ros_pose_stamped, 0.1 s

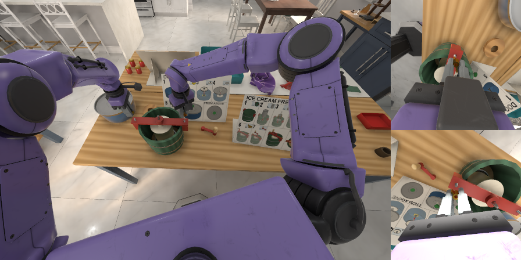R 518 -75 257, -1 0 -100, -30 95 0, 15. L 592 170 260, 1 0 -100, 98 -19 1, 15. Base. Head -16 58. Camera 117 -19 739, 52 -15 -84, -28 -96 0
right_pose: {position: {x: 0.5176, y: -0.0753, z: 0.2568}, orientation: {x: 0.151, y: -0.989, z: 0.000, w: 0.004}}
right_gripper: {position: 0.0152}
left_pose: {position: {x: 0.5923, y: 0.1703, z: 0.2604}, orientation: {x: 0.773, y: 0.635, z: 0.001, w: 0.004}}
left_gripper: {position: 0.0147}
base: {forward: 0.0000, left: 0.0000, turn_left: 0.000}
head: {pan: -0.279, tilt: 1.004}

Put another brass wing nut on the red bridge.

right_pose: {position: {x: 0.5165, y: -0.0756, z: 0.2543}, orientation: {x: 0.151, y: -0.989, z: 0.000, w: 0.004}}
right_gripper: {position: 0.0001}
left_pose: {position: {x: 0.5917, y: 0.1699, z: 0.2580}, orientation: {x: 0.773, y: 0.635, z: 0.001, w: 0.004}}
left_gripper: {position: 0.0002}
base: {forward: -0.0002, left: 0.0000, turn_left: 0.000}
